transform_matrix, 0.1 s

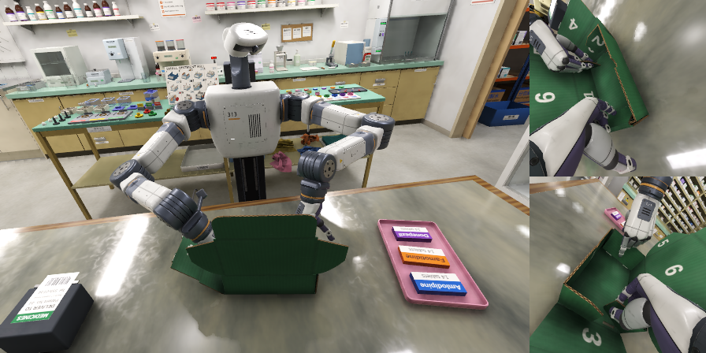R 629 -71 42, 7 1 -100, 22 98 3, 0, tips 18 43 123, 16 55 125, 7 45 63, -10 43 56, -21 42 50. L 611 144 59, 27 43 -86, -23 90 38, 59, tips 15 3 124, 15 -98 125, 6 -44 72, -10 -40 66, -21 -39 59. Base. Camera 1041 -15 569, -84 7 -53, 12 99 -5
right matrix: -0.973 0.219 0.072 0.629 0.220 0.975 0.012 -0.071 -0.067 0.028 -0.997 0.042; gripper: 0.000; thumb: 0.018 0.043 0.123; index: 0.016 0.055 0.125; middle: 0.007 0.045 0.063; ring: -0.010 0.043 0.056; little: -0.021 0.042 0.050
left matrix: -0.936 -0.233 0.265 0.611 -0.101 0.896 0.432 0.144 -0.338 0.377 -0.862 0.059; gripper: 0.059; thumb: 0.015 0.003 0.124; index: 0.015 -0.098 0.125; middle: 0.006 -0.044 0.072; ring: -0.010 -0.040 0.066; little: -0.021 -0.039 0.059
base: 0.000 0.000 0.000

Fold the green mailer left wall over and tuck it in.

right matrix: -0.975 0.221 0.037 0.631 0.221 0.975 -0.001 -0.073 -0.036 0.007 -0.999 0.021; thumb: 0.018 0.063 0.114; index: 0.021 0.035 0.116; ring: -0.010 0.042 0.056; little: -0.021 0.042 0.051
left matrix: -0.961 -0.055 0.272 0.624 0.054 0.924 0.379 0.150 -0.272 0.379 -0.885 0.051; gripper: 0.057; index: 0.015 -0.095 0.126; middle: 0.006 -0.044 0.076
